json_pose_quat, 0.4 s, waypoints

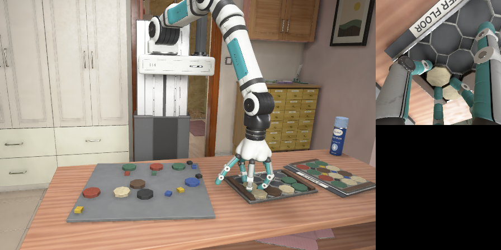R 593 254 23, -1 0 -100, 98 22 -1, 47, tips 0 -32 147, 99 -32 141, 18 25 147, -18 25 147, -97 -31 141. Base. Camera 1347 -52 412, -96 13 -26, 13 99 4
{"arm": {"position": [0.593, 0.254, 0.023], "rotation": [0.002, -0.624, -0.781, 0.002], "gripper": 0.047, "thumb": [0.000, -0.032, 0.147], "index": [0.099, -0.032, 0.141], "middle": [0.018, 0.025, 0.147], "ring": [-0.018, 0.025, 0.147], "little": [-0.097, -0.031, 0.141]}, "base": [0.000, 0.000, 0.000]}

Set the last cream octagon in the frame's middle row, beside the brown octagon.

{"arm": {"position": [0.593, 0.255, 0.028], "gripper": 0.049, "thumb": [0.000, -0.033, 0.147], "middle": [0.019, 0.026, 0.147], "ring": [-0.019, 0.026, 0.147], "little": [-0.098, -0.031, 0.140]}}
